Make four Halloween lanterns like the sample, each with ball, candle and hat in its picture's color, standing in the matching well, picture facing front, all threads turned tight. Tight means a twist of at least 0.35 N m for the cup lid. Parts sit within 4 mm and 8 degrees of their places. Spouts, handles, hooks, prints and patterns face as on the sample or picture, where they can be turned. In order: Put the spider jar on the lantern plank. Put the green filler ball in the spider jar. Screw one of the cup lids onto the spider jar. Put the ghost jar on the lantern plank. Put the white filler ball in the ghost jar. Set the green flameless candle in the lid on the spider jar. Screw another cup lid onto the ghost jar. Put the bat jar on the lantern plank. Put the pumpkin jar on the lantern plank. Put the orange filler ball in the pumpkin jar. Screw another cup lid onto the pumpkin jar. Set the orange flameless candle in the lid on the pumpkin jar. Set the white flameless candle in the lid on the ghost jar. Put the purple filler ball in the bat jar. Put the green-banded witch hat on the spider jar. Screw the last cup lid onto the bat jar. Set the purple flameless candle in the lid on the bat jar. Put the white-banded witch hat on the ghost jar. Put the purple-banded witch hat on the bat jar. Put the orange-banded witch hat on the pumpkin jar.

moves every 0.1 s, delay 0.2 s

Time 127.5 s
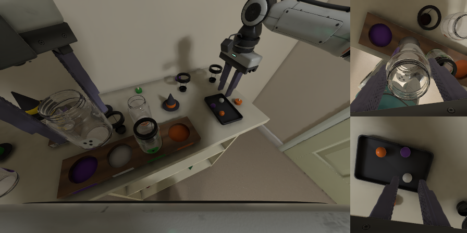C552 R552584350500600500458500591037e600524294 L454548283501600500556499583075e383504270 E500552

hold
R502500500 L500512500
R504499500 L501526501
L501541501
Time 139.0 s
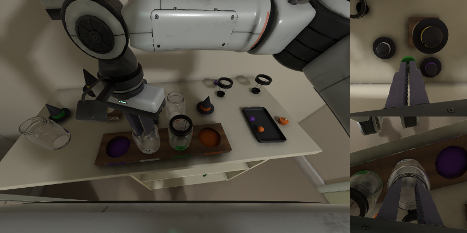C552 R477579294500600500404500529025e552515303 L438552349500600500404500474005e402502286 E500552

R500487500
R500478500
R502471501
R509466508500499500500
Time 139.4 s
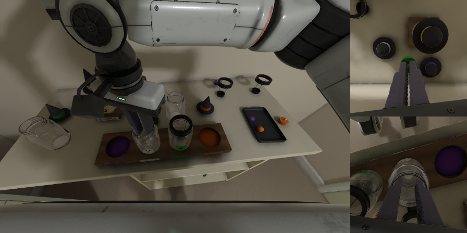C552 R477575295500600500404500529025e551513302 L438552349500600500404500474005e402502286 E500552

R519467516500498500540e516485496
R530481525499497500540e527493499
R537497531500496500540
R540505534500495499540
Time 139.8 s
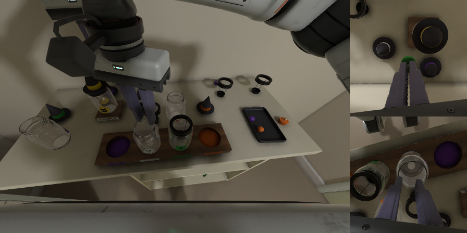C552 R483561300500600500404500527025e559507301 L438552349500600500404500474005e402502286 E500552

R540505534500495499528 L501500499
R539505534500496500500 L506500495
R540506533500496500500e529503495 L512501490500499500500
R540506533500495499500e527497492 L520502484500498500500
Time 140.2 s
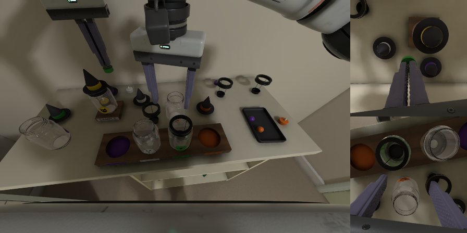C552 R500562315500600500402500520081e574513301 L439553348500600499404500474005e401502286 E500552

R540504533501495499500e524500493 L527502478500497499500
R540504534501496500500e522505494 L532502475500497499500
R540505534500496500500 L533502473500497500500
R540506534500496500500 L534503473500497500500
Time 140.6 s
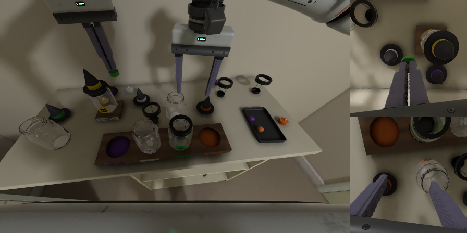C552 R518564330500600500401500513081e586513298 L449553341500600500404500470005e401500284 E500552

R539506533501495499500 L534503473499497499500
R539505533501495499500 L533503472499497499500e510491501
R539505534501496499500 L534503472499497499500
R539505533501496500500 L534503473500497500500
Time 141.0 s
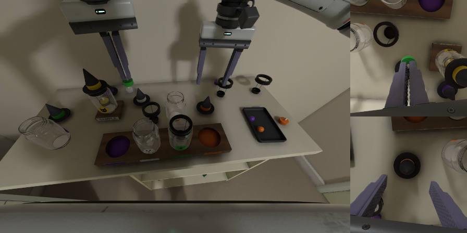C552 R533566343500600499400500507081e590516297 L462554330500600500406500467005e403498285 E500552

R537505531501496500500 L534503473500497500500
R529503525501496499500 L533502473500497499500
R519502517 L533502472499497499500
R509501509 L533503472499497500500e523489501
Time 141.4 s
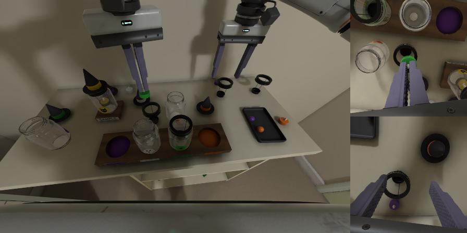C552 R550569358499600499400499501081e591519297 L477556318499600500408500462005e410494286 E500552

L534503473500497500500
L532503474500497499500
L529502476500497499500
L522501482
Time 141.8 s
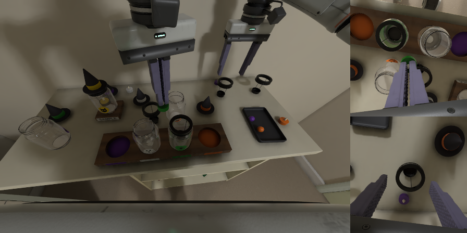C552 R556569362500600500400500499081e590519298 L494557304499600500410499457005e423489287 E500552

L515501488500499500500
L508501494
L502500499499500499500
hold
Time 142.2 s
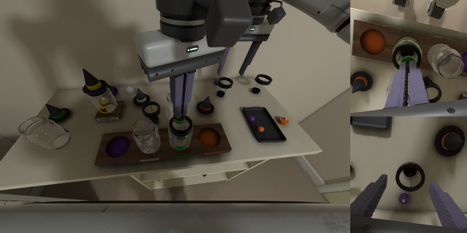C552 R556569362500600500400500499081e590519298 L503558297499600501411500454005e429487287 E500552

hold
R500505500 L500509501
R499510500500500501500e502501500 L500519501501500501500
R498516501 L500529501e503506505
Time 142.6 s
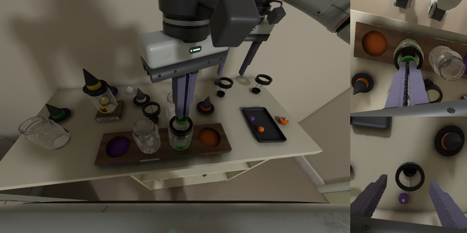C552 R556569362500600500400500499081e590519298 L503558297501600500411500455005e429488288 E500552

R498518501 L500535500e502509507
R499518500499500500500 L500532499e502510507
R500515500 L500523500e501508506
R500512500 L500516500e501506504
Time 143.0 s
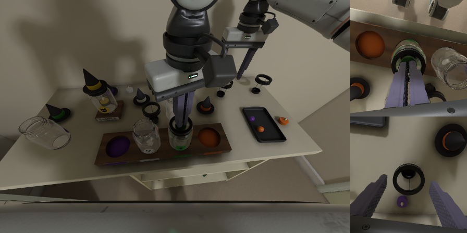C552 R555576363500600500400500499081e591522298 L503571297499600500411500455005e430492291 E500552

R500508500500500500460 L500512500500500500510e501504503
R500504500500500500460 L500507500500500500505e500502501
R500501500500500500460
L500499500
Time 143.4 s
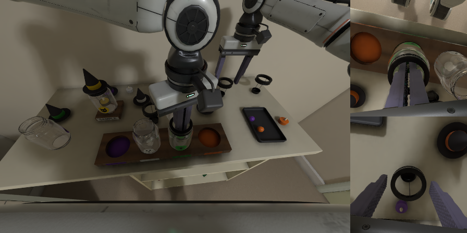C552 R555581363500600499400500498081e591523298 L503578297499600500411500455005e430494292 E500552

R500500500500500500460
R500500500500500500490
R500498500500500500490 L500499500
R500490500500500500490 L500494500
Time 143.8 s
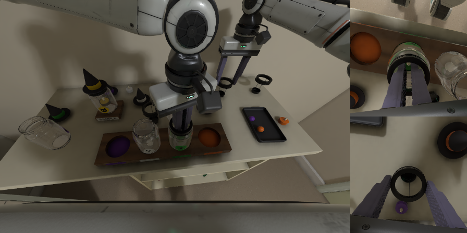C552 R555581363500600499400500499065e591523298 L503578297500600500411500455009e430494292 E500552

R498479499501498500500 L500487500
R494466495500491500500 L500478500
R488459490500481500500 L498470500499499499500
R480466482500469500500 L492465498494494497500
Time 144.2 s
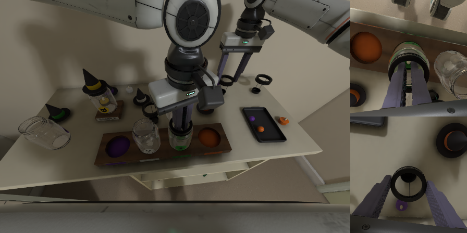C552 R554575362500600500400500495065e590520298 L503574297500600500411500454009e430492291 E500552

R473476476500459500500e498489499 L484467496489488494540
R470481475499454500500e496490499 L477481495484483489540
R469483475499453500500e495484497 L472496494481480485540
R470485475500453500500e495484497 L470503495480478483540
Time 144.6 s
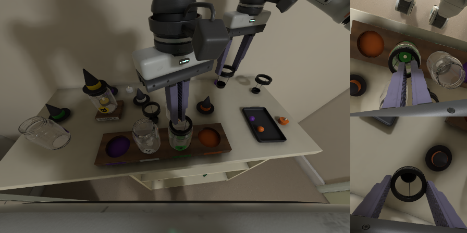C552 R546562355500600500411500454065e589515297 L500561297505600492416500446009e422491288 E500552

R471486474500454500500e494482496 L472502495481478482540
R471488474499454500500e491486498 L473501496484478480540
R470488474499453500500e489486499 L472501498486478479539
R470488475500453500500e488486499 L471501500487478478500
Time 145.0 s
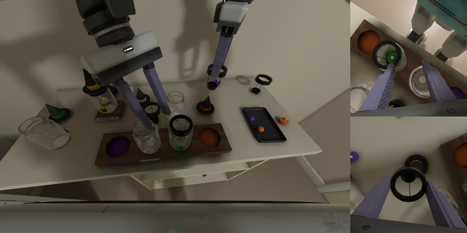C552 R532554342500600500472500404065e586507295 L486560294541586470441501419068e387509278 E500552

R470488475500454500500e487490500 L472500501489478477500
R470489474499454501500e486488499 L471501502492478476500
R471490475499453500500e485488498 L471505503494479477500
R471492475500453500500e484494501 L478521503496484482500
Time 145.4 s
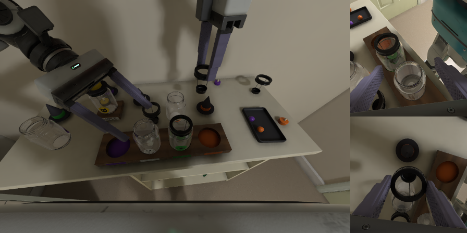C552 R518549331501600500543500410065e580501295 L473561294577560478472500404097e366527252 E500552

R471494475500454500500e483492500 L488538503498490488500
R471495476499454501500e482491499 L505545501499495495500
R470496475499453501500e481497502 L519542499
R470497474500453500500e479501504 L527531498
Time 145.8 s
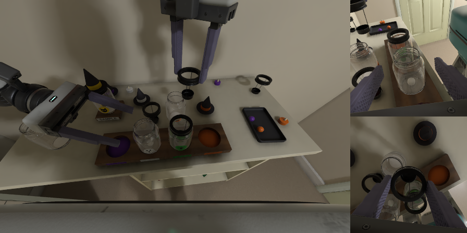C552 R505546319501600500592499461065e572497295 L466572295593538494494500400097e363535238 E500552

R471499475500454500500e479495500 L527519498
R471500475500454500500e478494498 L522510498
R471500475500454501500e476500501 L515506499
R471501475499454501500e475505503 L507503499500500500500
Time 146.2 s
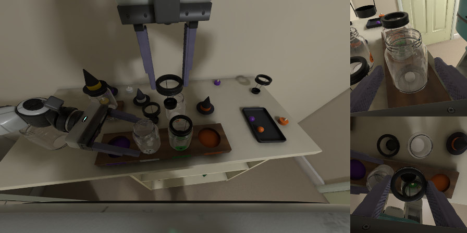C552 R492545308501600501595499531065e562496295 L477585294592538494494499400097e365536247 E500552

R472503477499457500500e475507502
R478504481500466500500e479506501 L500500500
R485503487500476500500 L500499500500500500460
R493501494500488501500 L500499501500500500460
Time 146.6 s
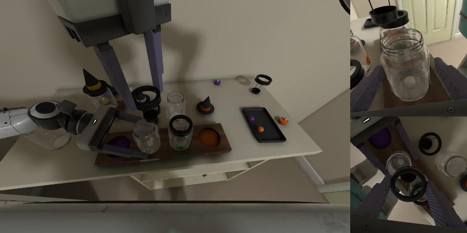C552 R480546297500600500555499584065e551498296 L480585294592538494494499400097e365537249 E500552

L500500501500500500460
R500500500 L500500500500500500460
L500500499500500500460
L500500499500500500490
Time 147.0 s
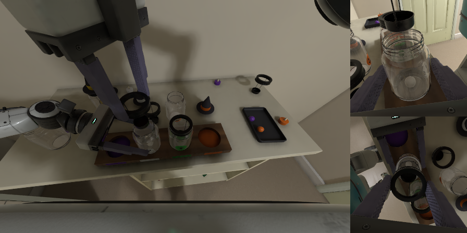C552 R477546294500600501541500591065e550498296 L480585294592538494494499400075e365536249 E500552

L500500500500500500490
L500500500500500500490
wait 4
R500509500499499499506
R500520500
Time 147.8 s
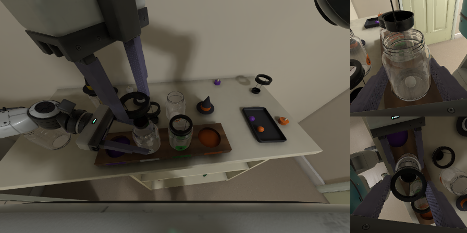C552 R477546294500600501541500591065e550498296 L480585294592538494494499400075e365537249 E500552

R500533500
R500540500e506516508
R500537500
R500529500
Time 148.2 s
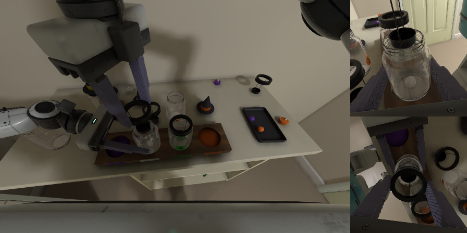C552 R477557294501600500540500591065e551505299 L480585294592538494494499400075e365536249 E500552

R500521499
R500514500500502500500
R500506500500513500500
R500502500500526500500e502494498
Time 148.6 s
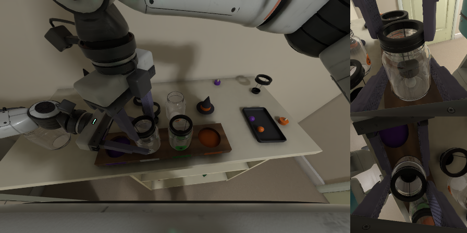C552 R477569294500600500541500591066e551510301 L480585294592538494494499400075e365537249 E500552

R500502500500539500500
R500502500500549500500e502489496
R500502500500554500500
R500502500500555500500e501487495
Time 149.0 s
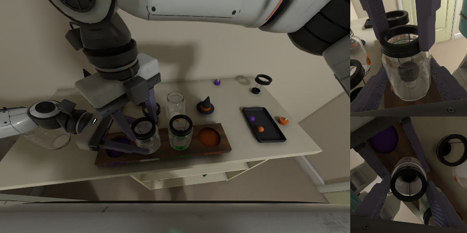C552 R477570294500600500577500564066e552506300 L480585294592538494494499400075e365537249 E500552

R500502500500554500500
R500502500500554500500e500486493
R499502500500555500500
R499502500500555500500e499485492
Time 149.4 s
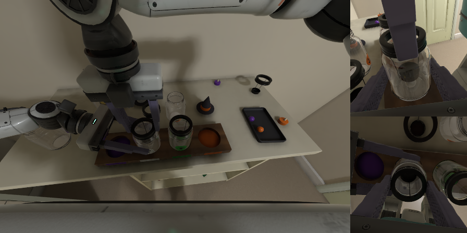C552 R477570294500600500600500497066e552502298 L480586294592538494494499400075e365537249 E500552

R499502500500554500500
R499502500500554500500e497484490
R499502500500555500500
R499502500500555500500e495483488
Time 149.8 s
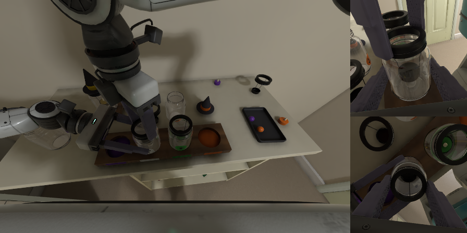C552 R477570294500600500557500418066e552494293 L480585294592538494494499400075e365537249 E500552

R499502500500554500500
R499502500500554500500e493483487
R499502500500555500500
R499502501500555500500e492483484
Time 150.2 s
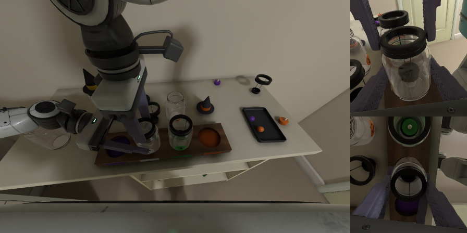C552 R477570294499600500489500401066e551488290 L480585294592538494494499400075e365537249 E500552

R499502501500555500500
R499502501500555500500
R500502501500554500500e494491490
R500502501500554500500e496497496
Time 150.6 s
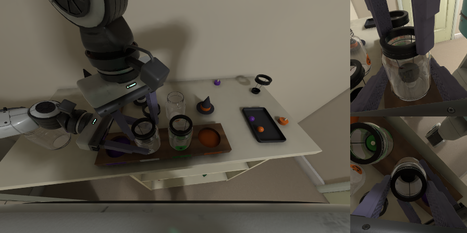C552 R477570294500600500413500450066e548480282 L480585294592538494494499400075e365537249 E500552

R500502501500555500500e498500499
R500502501500553500500e499502501
R500502501500543500500e499502502
R500502501500531500500
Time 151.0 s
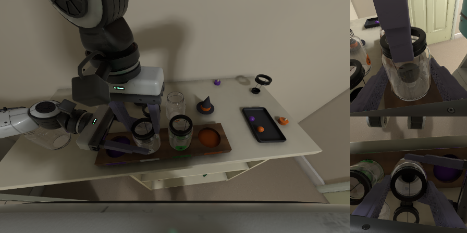C552 R477570294500600500404500528066e547479280 L480585294592538494493499400075e365537250 E500552

R500502500500518500506
R499501500
hold
hold
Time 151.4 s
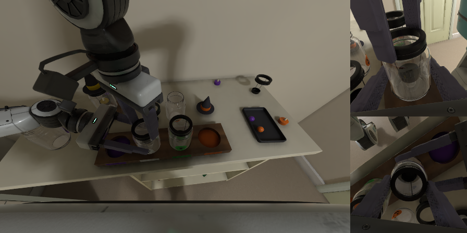C552 R477571294500600500420500559067e547479280 L480585294592538493492500400075e365537250 E500552

hold
R499501500500502500500
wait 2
R498501499500512500505e500503503
R497502498500523500500
